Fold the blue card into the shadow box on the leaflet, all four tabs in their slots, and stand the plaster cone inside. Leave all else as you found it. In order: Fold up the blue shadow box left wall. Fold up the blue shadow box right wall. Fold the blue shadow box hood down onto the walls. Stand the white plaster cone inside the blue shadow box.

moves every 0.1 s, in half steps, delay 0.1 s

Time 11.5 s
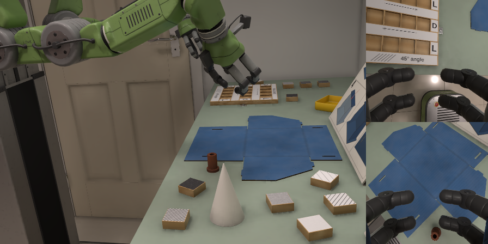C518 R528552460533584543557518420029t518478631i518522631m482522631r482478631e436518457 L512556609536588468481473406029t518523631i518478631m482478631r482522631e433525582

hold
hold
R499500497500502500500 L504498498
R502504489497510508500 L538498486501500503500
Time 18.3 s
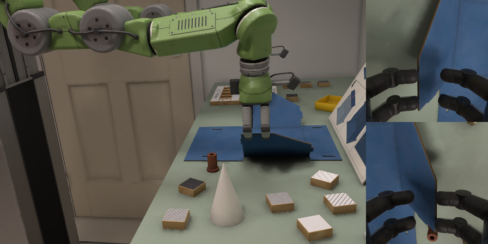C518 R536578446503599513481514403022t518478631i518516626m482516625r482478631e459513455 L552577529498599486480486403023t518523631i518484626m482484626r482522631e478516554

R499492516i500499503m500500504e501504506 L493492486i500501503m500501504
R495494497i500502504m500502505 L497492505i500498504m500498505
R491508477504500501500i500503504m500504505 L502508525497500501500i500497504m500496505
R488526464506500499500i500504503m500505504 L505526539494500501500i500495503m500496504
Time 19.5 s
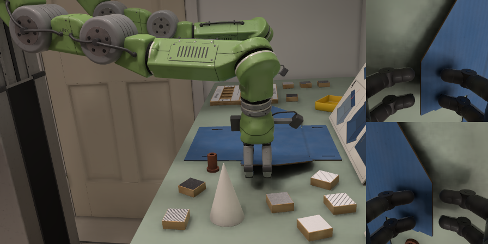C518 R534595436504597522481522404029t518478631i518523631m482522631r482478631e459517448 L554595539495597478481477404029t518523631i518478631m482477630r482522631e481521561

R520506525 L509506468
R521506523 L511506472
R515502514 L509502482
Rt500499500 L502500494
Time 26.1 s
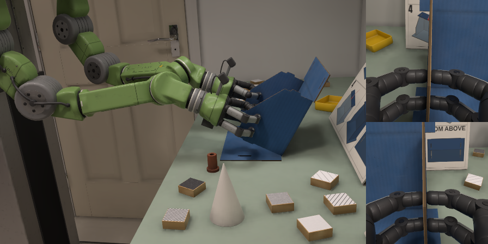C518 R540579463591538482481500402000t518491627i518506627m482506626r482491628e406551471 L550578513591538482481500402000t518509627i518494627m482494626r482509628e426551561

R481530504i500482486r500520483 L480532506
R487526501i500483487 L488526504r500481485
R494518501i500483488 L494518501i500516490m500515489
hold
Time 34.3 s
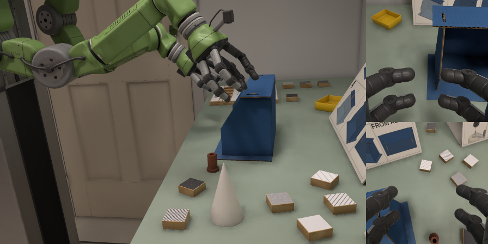C518 R526549442554578468449501414076t518454647i518546646m482547646r482453646e422533469 L523564528576563480475500403029t518523631i518478630m482478631r482522631e408545571

R457536412501520503500e489508491 L514472559506500520500e536464485
R459544413499520502500e477518487 L509486527
R458548418498520499500e475520491
R455554418500518500500e477520492
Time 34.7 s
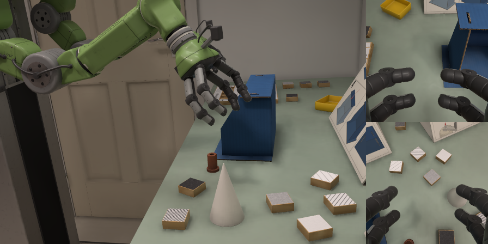C518 R517555423548578461437500422076t518454647i518546646m482547646r482453646e417535465 L524558540565574482473500404029t518523631i518478630m482478631r482522631e414539568

R457550419500518500500e485518490 L497496501500498500500e503500499
R461552424499516502500 Le500492500
R476532453499512502500
R490512482 L499500502
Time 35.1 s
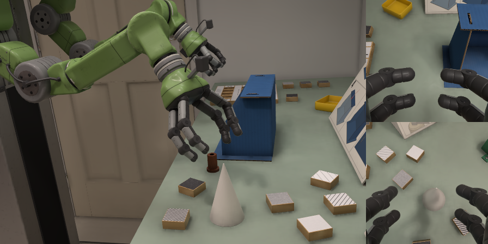C518 R509566407543579456428500430076t518454647i518546646m482547646r482453646e413539463 L524558540565574483474500403029t518523631i518478630m482478631r482522631e414539568

hold
hold
hold
hold
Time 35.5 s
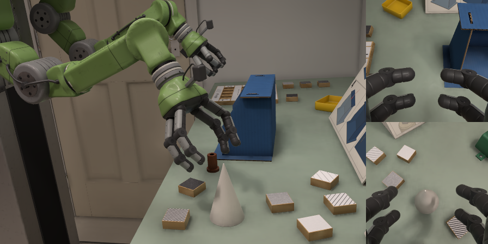C518 R507568404542579455427500432076t518454647i518546646m482547646r482453646e413539463 L524558540565574483474500403029t518523631i518478630m482478631r482522631e414539568

L500500500
hold
L500500500
R499498502
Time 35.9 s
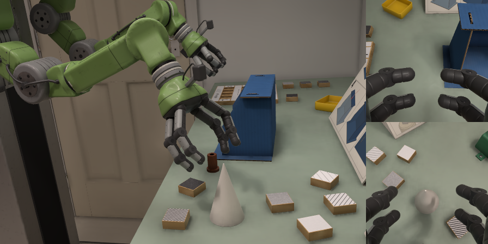C518 R507568404542579455427500432076t518454647i518546646m482547646r482453646e413539463 L525558540565574483474500403029t518523631i518478630m482478631r482522631e414539568

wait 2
R508530491
R519560481
R522576476
R521570478
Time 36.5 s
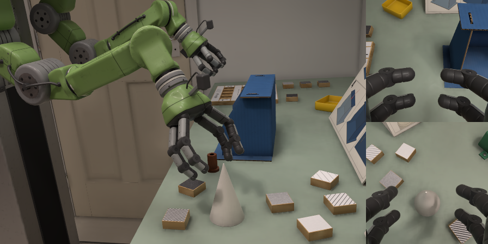C518 R509574403541579455427500432076t518454647i518546646m482547646r482453646e415540462 L524558540565574483474500403029t518523631i518478630m482478631r482522631e414539568

R515560481
R512546486
R504524493
R501508498
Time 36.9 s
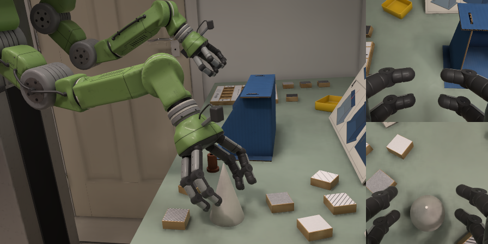C518 R513587399541579455427500432076t518454647i518546646m482547646r482453646e418542460 L525558540565574483474500403029t518523631i518478630m482478631r482522631e414539568

hold
hold
R497498501m500491500r500509500
Rm500487501r500514501
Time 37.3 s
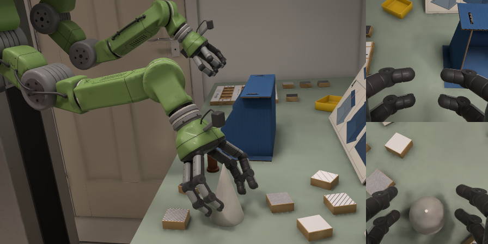C518 R514588398542579455427500432076t518454647i518546646m482547646r482453646e418542460 L525558540565574483474500403029t518523631i518478630m482478631r482522631e414539568

Rm500484499r500517499
Rm500485499r500516499
Rm500485498r500515498
Rm500487499r500513499
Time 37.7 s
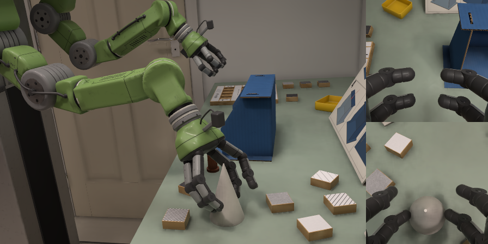C518 R514588398542579455427500432076t518454647i518546646m482530646r482470646e418543460 L525558540565574483474500403029t518523631i518478630m482478631r482522631e414539568

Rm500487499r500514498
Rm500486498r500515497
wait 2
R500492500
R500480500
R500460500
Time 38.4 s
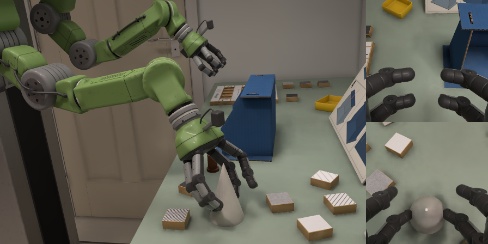C518 R514587398541579455427500432076t518454647i518546646m482529647r482472647e418542460 L525558540565574483474500403029t518523631i518478630m482478631r482522631e414539568

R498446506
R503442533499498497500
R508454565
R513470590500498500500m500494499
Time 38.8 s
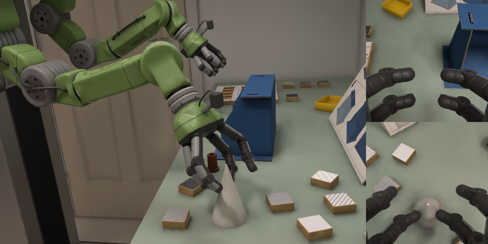C518 R514578400542579455427500432076t518454647i518546646m482518645r482484644e418540461 L525558540565574483474500403029t518523631i518478630m482478631r482522631e414539568

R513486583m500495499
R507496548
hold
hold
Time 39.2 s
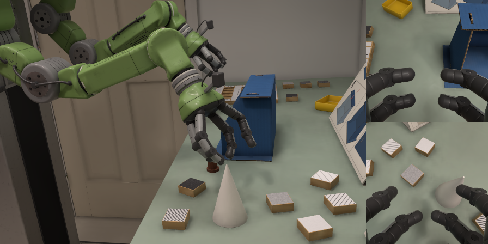C518 R516574415543578455428500431076t518454647i518546646m482512644r482486644e417540465 L525558540565574483474500403029t518523631i518478630m482478631r482522631e414539568

hold
R497498501t500498501i500502501m500504502r500496502
Rt500490502i500510502m500521507r500480507
Rt500480501i500520501m500544507r500460507
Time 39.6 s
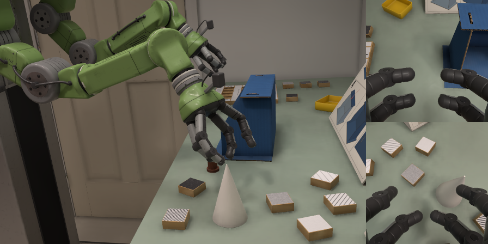C518 R516574415543579455428500431077t518454647i518547647m482512644r482486644e417540465 L525558540565574483474500403029t518523631i518478630m482478631r482522631e414539568

Rt500476500i500524500m500554502r500447502
Ri500519498m500545496r500457496
Rt500490498r500474495
Rt500496498i500503499
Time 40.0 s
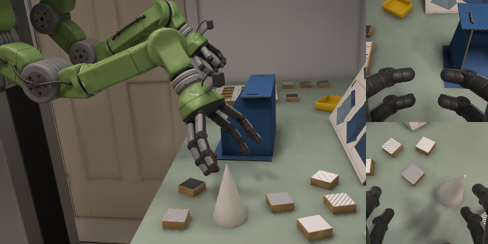C518 R516574415543579455428500431126t519429648i518571648m482563650r482436650e417540465 L525558540565574483474500403029t518523631i518478630m482478631r482522631e414539568

hold
Rt500502500i500499500m500499500r500500499
R492492490500504500500t500512500i500493500m500493500r500507500
R483484475500512500500t500514500i500488500m500488500r500512500
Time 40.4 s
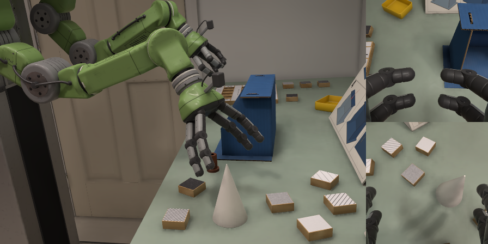C518 R516574415543579455428500431126t519426646i518574647m482574647r482426647e417540465 L525558540565574483474500403029t518523631i518478630m482478631r482522631e414539568

R477478461500516500500t500511500i500489500m500489500r500512500
R475478458500516500500t500507500i500489500m500489500r500511500
R478488460500514500500t500505500i500489500m500489500r500511500
R486504462500512500500t500505500i500489500m500489500r500511500
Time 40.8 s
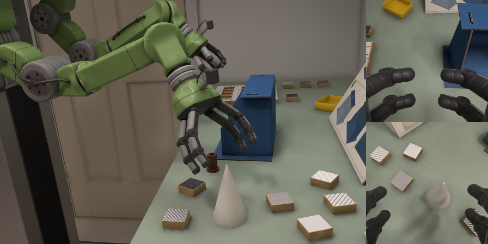C518 R513571408539579452422500438105t519440647i518561647m482561647r482440647e417538463 L525558540565574483474500403029t518523631i518478630m482478631r482522631e414539568

R495520468500510500500t500505500i500489500m500489500r500511500
R503532478t500506500i500491500m500491500r500509500
R505540484t500507500i500496500m500496500r500504500
R507538486t500508500i500497500m500497500r500503500
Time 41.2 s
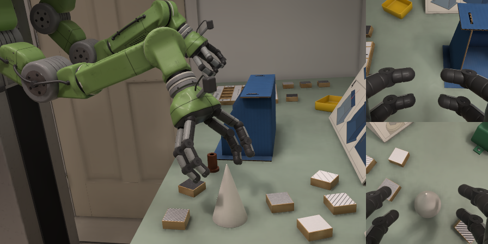C518 R511574402535579450418501443085t519447647i518548647m482548647r482452647e419539461 L525558540565574483474500403029t518523631i518478630m482478631r482522631e414539568

R508536488t500501500i500493499m500493499r500507499
R507532490t500497500i500500499m500500499r500500499
R505528492t500502500i500499500m500499500r500501500
R505522492t500510499i500490499m500490499r500510499
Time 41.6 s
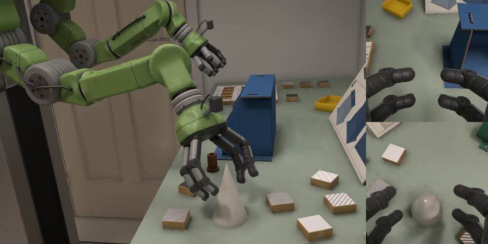C518 R513582399535579450418500443076t519451647i518542646m482542646r482458646e420540460 L525558540565574483474500403029t518523631i518478630m482478631r482522631e414539568

R503522492t500502499i500501500m500501500r500499500
R503520492t500502500i500502500m500502500r500498500
R501514496
hold
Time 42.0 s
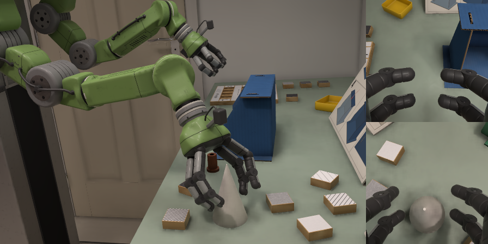C518 R514587397535579449418500443071t518455646i518541646m482541646r482459646e422541459 L525558540565574483474500403029t518523631i518478630m482478631r482522631e414539568

hold
Rt500501500i500499500m500499500r500501500
Rt500507500i500493500m500493500r500507500
Rt500512500i500488500m500488500r500512500
Rt500512500i500488500m500488500r500512500
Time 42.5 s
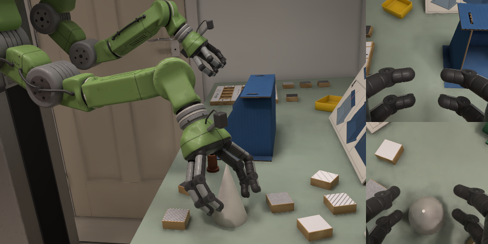C518 R515588397535579449418500443066t518459647i518541646m482541646r482459646e422541459 L525558540565574483474500403029t518523631i518478630m482478631r482522631e414539568

Rt500512500i500488500m500488500r500512500
Rt500511500i500488500m500488500r500512500
Rt500506499i500492499m500492499r500508499
Rt500513495i500479493m500479493r500522493
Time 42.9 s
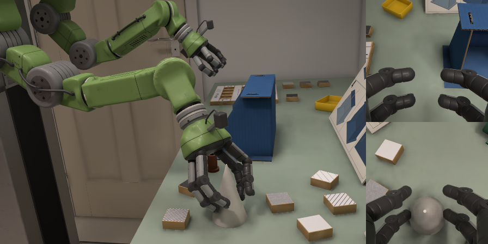C518 R515588397535579449418500443036t518475647i518527646m482529647r482470647e422541459 L525558540565574483474500403029t518523631i518478630m482478631r482522631e414539568

Rt500522490i500468485m500464484r500537484
Rt500523489i500468484m500460481r500540481
Rt500512494i500482491m500463483r500538483
Rt500481507i500526510m500501501r500500501
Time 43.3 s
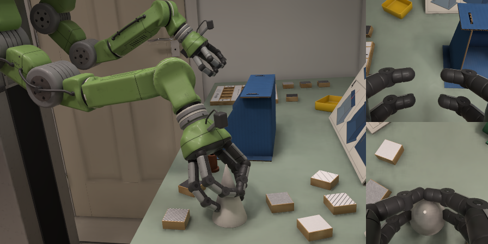C518 R515588397535579449418500443000t518492639i518502637m482527646r482472646e422541459 L525558540565574483474500403029t518523631i518478630m482478631r482522631e414539568

Rt500485507i500521510m500495501r500506501
Rm500493501r500508501
Rt500497502m500491500r500510500
Rm500490500r500511499
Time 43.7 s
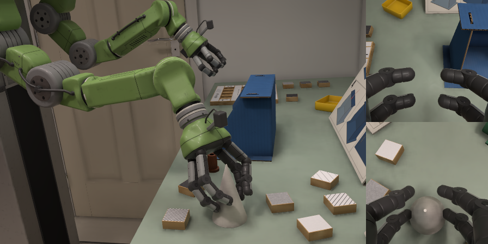C518 R514587397535579449418500443030t518477646i518522646m482529648r482471648e422541459 L525558540565574483474500403029t518523631i518478630m482478631r482522631e414539568

Rm500489498r500512498
Rm500488498r500513497
Rm500487497r500514497
Rm500486496r500515496
Rm500485496r500516496
Rm500484496r500517495
Rm500483495r500518495
Rm500482495r500519494
Rm500481494
Rm500480494r500520493
Rr500521493
Rm500479493r500522493
Rm500478493r500523493
Rm500477492r500524492
Rm500476492r500525492
Rr500526491
Rm500475491r500527491
Rm500474491r500528490
Rm500473491
Rm500472490r500529489
Rr500530489
Rm500471489r500531488
R498496499m500470489r500532488
R498488499m500469489
R500468500m500469488r500533487
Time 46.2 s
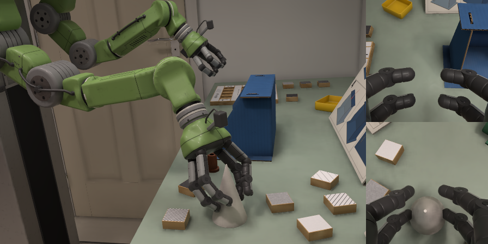C518 R515587397535579450418500443030t518477647i518523646m482528647r482472647e422541459 L525558540565574483474500403029t518523631i518478630m482478631r482522631e414539568

R501448503m500468488r500534487
R501442524500498500500m500467487r500535486
R503448550500494500500
R509462578499490502500m500466486r500536485
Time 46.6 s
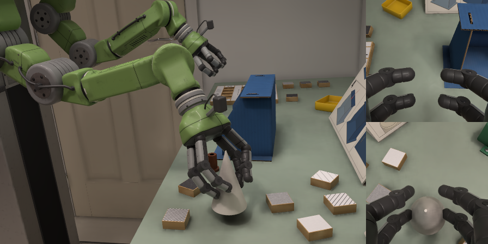C518 R515580398536579450418501443030t518477647i518523646m482528647r482472647e422539460 L525558540565574483474500403029t518523631i518478630m482478631r482522631e414539568

R513478597499486502500m500465486r500537485
R514488607500486500500m500464485r500537484
R513488609500486500500r500538484
R508488608500484500500m500463484r500539483
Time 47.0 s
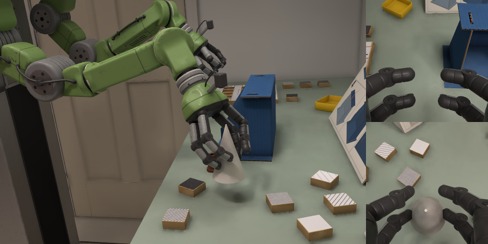C518 R517574416539579452423500436030t518477647i518523646m482528647r482473647e419539465 L525558540565574483474500403029t518523631i518478630m482478631r482522631e414539568

R499490607502482501500m500462484
R481494607502480501500m500461483r500540482
R464496603500480500500
R453500598500478500500m500460482
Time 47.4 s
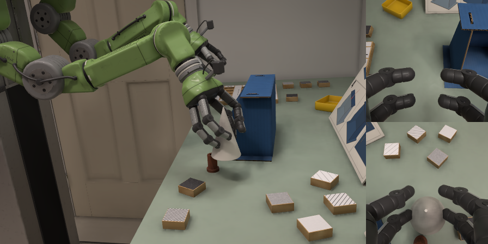C518 R517572438545579457431500427030t518477647i518523646m482528647r482473647e414539470 L525558540565574483474500403029t518523631i518478630m482478631r482522631e414539568

R447502597502476501500
R458506594503474499500
R475512593501470498500
R494518589500466500500
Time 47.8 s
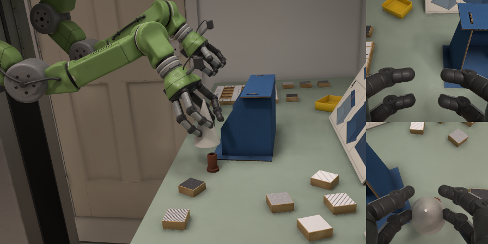C518 R508573458551579465444500417030t518477647i518523646m482527647r482473647e401540472 L525558540565574483474500403029t518523631i518478630m482478631r482522631e414539568

R508520586500462500500
R518520583499460497500
R520520582501462496500
R518522583499462497500
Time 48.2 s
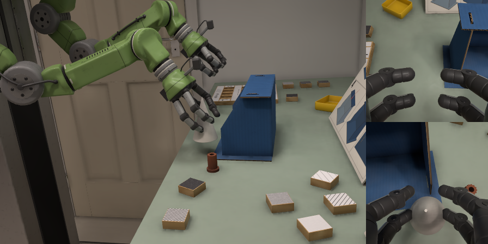C518 R510577476559578478466500406030t518477647i518523646m482527647r482473647e399541472 L525558540565574483474500403029t518523631i518478630m482478631r482522631e414539568

R518520583499462497500
R511514560501472498500
hold
R499500504
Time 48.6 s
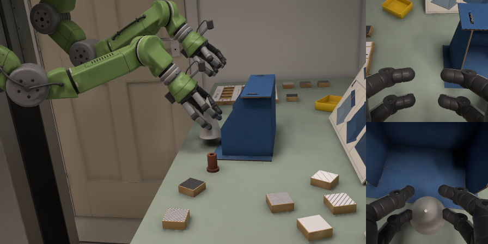C518 R513581492564577493489499401030t518477647i518523646m482527647r482473647e401543473 L525558540565574483474500403029t518523631i518478630m482478631r482522631e414539568

R498498499501498498500
hold
hold
R526504500499502487500
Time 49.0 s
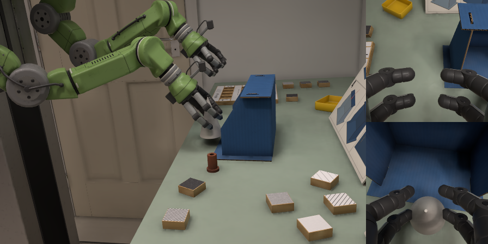C518 R514581493564577494491500400030t518477647i518523646m482527647r482473647e401543473 L525558540565574483474500403029t518523631i518478630m482478631r482522631e414539568

R554510502498506475500
R567512500498506475500
R564510497499504480500
R558506492
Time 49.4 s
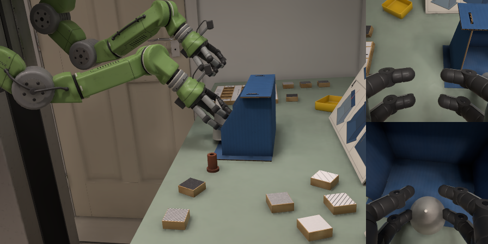C518 R523583493573568491488500401030t518477647i518523646m482527647r482473647e404545474 L525558540565574483474500403029t518523631i518478630m482478631r482522631e414539568

R553504489499500494500
R545504489
R540508490
R523512494
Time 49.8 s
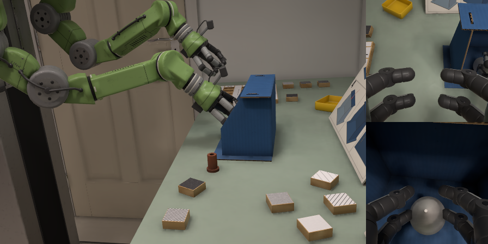C518 R534584491576564491488500401030t518477647i518523646m482527647r482473647e412546476 L525558540565574483474500403029t518523631i518478630m482478631r482522631e414539568

R508510498
hold
R496506499
hold
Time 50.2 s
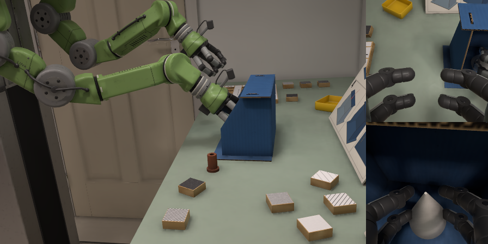C518 R538586490576564491488500401030t518477647i518523646m482528647r482473647e416546476 L525558540565574483474500403029t518523631i518478630m482478631r482522631e414539568

hold
hold
Rt500489500i500510500m500482494r500518494
Rt500477500i500515501m500517501r500483501
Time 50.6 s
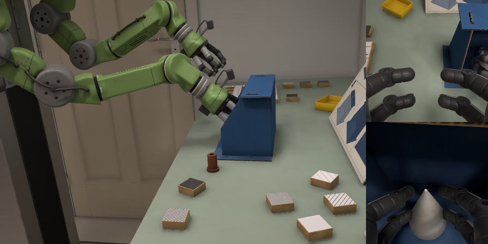C518 R538586490576564491488500401031t518477647i518523646m482528647r482473647e416546476 L525558540565574483474500403029t518523631i518478630m482478631r482522631e414539568

Ri500515501m500518502r500482502
Ri500515500m500518501r500482501
Ri500511500m500515499r500485499
Rt500499500i500508499m500506498r500494498
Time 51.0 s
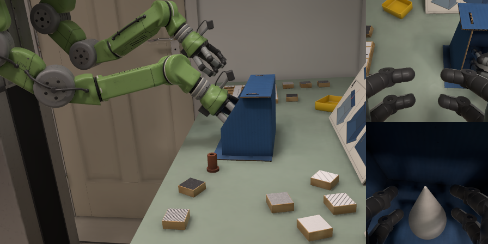C518 R538587490576564491488500401070t519454647i518540647m482544649r482456649e415546476 L525558540565574483474500403029t518523631i518478630m482478631r482522631e414539568

Rm500501498r500499498
Rm500498499r500502499
hold
Rm500499500r500501500
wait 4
R497498498
hold
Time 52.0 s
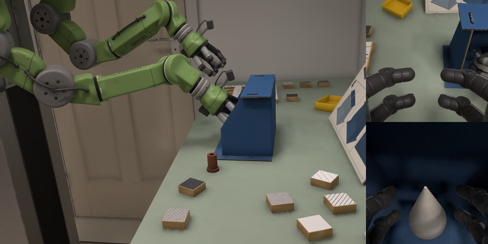C518 R538587490576564491488500401076t519454647i518546646m482547647r482454647e415546476 L525558540565574483474500403029t518523631i518478630m482478631r482522631e414539568

hold
hold
R472488503
R443476506
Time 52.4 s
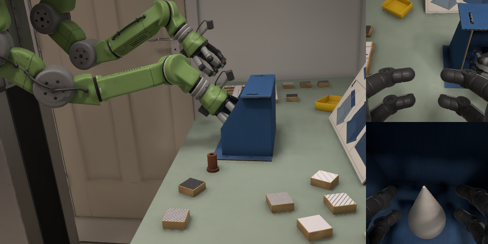C518 R537587490576564491488500401076t519454647i518546646m482547647r482454647e415546476 L525558540565574483474500403029t518523631i518478630m482478631r482522631e414539568

R426468507
R423462505501500503500
R419452500500500507500
R417444496502500511500
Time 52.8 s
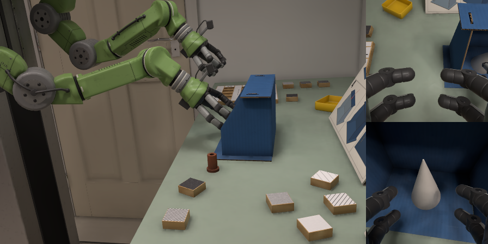C518 R523580491575565491488500401076t519454647i518546646m482547647r482454647e404546474 L524558540565574483474500403029t518523631i518478630m482478631r482522631e414539568

R421436486503500514500
R423430479502500516500
R428424472500500514500
R436426470500502514500
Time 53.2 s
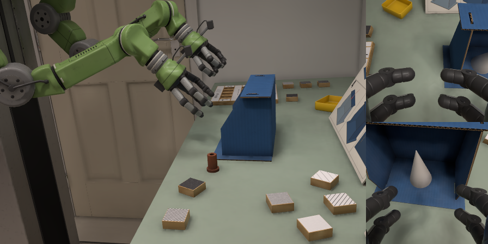C518 R506567488569572492488500401076t519454647i518546646m482547647r482454647e393541470 L525558540565574483474500403029t518523631i518478630m482478631r482522631e414539568

R461452479501502510500
R484480492
hold
hold
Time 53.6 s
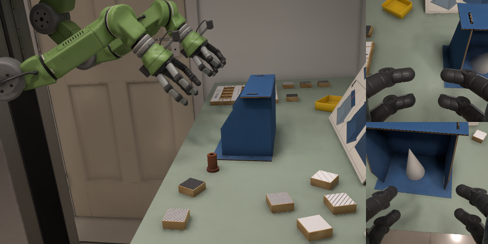C518 R499559485565575492488500401076t519454647i518546646m482547647r482454647e389537469 L524558540565574483474500403029t518523631i518478630m482478631r482522631e414539568

hold
hold
hold
hold
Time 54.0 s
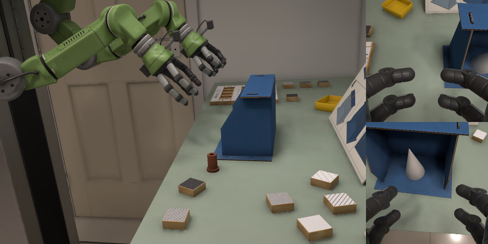C518 R500559485565575492488500401076t519454647i518546646m482547647r482454647e389537469 L525558540565574483474500403029t518523631i518478630m482478631r482522631e414539568

hold
hold
hold
hold
